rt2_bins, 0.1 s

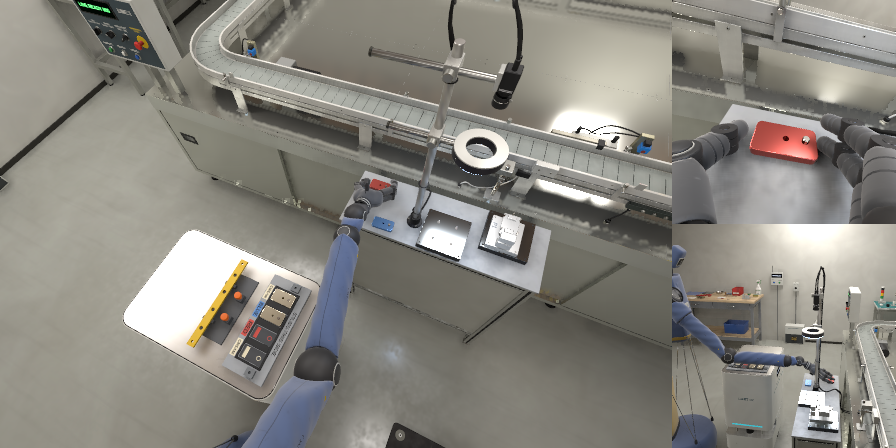R 1205 -456 -10, 86 -27 -44, -24 -96 13, 86, tips 0 -55 176, 15 54 178, -15 53 178. Base. Camera 362 -465 1111, 49 12 -86, 13 -99 -7

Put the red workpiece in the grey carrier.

0 128 128 128 128 128 128 113 128 129 128 128 127 128 128 127 128 128 128 128
